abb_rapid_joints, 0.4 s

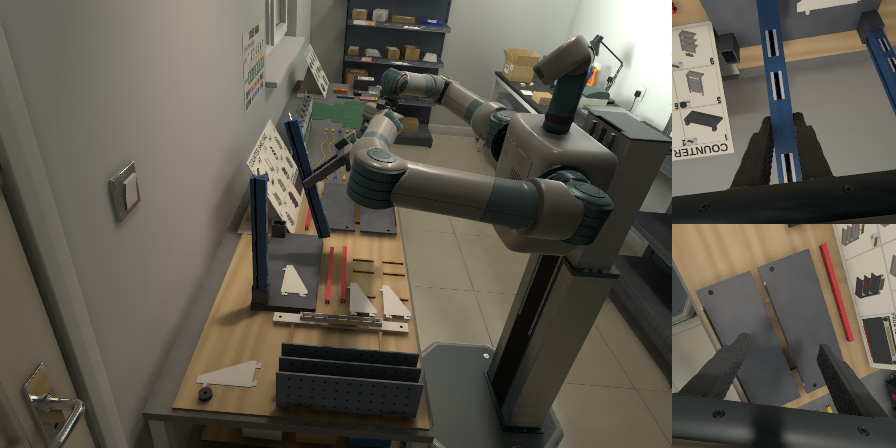R joints 86 79 -70 132 -88 93 -8, 459 -400 256, 20 5 -98, 85 -50 15, 84. L joints 97 7 -90 110 50 -98 100, 647 -80 302, 74 -1 -67, 2 100 0, 24. Torso joints 654. Base. Camera 587 1045 861, -2 -85 -53, -100 -2 7
T_ROB_R: MoveAbsJ [86.3,79.1,-70.2,131.7,-87.6,93.1,-7.5], vmax, fine, tool0;
T_ROB_R: g_MoveTo 84.1;
T_ROB_L: MoveAbsJ [97.5,7.1,-90.3,110.3,50.0,-97.7,99.7], vmax, fine, tool0;
T_ROB_L: g_MoveTo 23.8;
Set_torso [653.8];
Set_base [0.0,0.0,0.0];

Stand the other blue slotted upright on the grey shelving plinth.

T_ROB_R: MoveAbsJ [86.4,79.1,-70.1,131.7,-87.5,93.1,-7.5], vmax, fine, tool0;
T_ROB_L: MoveAbsJ [95.7,-5.2,-98.6,91.5,32.9,-89.7,100.3], vmax, fine, tool0;
T_ROB_L: g_MoveTo 0.0;
Set_base [0.1,0.0,0.0];
